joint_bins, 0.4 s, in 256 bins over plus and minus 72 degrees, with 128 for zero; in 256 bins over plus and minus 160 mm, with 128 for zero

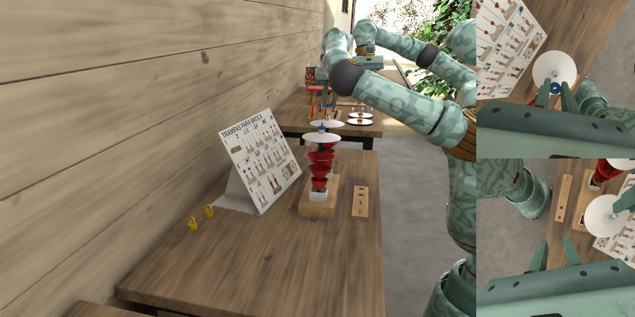R joints 130 29 -87 84 -99 129 -118, 491 -111 1108, -19 19 -96, 71 70 0, 30. L joints 127 17 -88 79 -106 106 -25, 566 21 1080, 15 -21 -96, -83 -56 -1, 20. Torso joints 212. Base. Camera -12 1258 1344, 59 -74 -33, -79 -62 -2

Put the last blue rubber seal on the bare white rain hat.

128 128 128 128 128 128 128 70 125 122 127 121 127 126 127 41 128 128 128 128
